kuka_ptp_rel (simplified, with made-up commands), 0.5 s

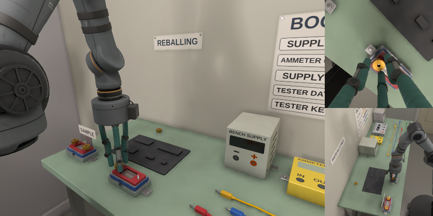R joints 24 -43 30 136 -4 16 107, 453 26 56, 0 0 -100, 100 -4 0, 34. Torso joints 810. Base. Camera 146 -393 384, 74 59 -31, 61 -79 -4

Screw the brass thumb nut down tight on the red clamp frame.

PTP_REL {A1 4.60, A2 -6.40, A3 0.84, A4 -2.26, A5 0.02, A6 1.41, A7 -58.64}
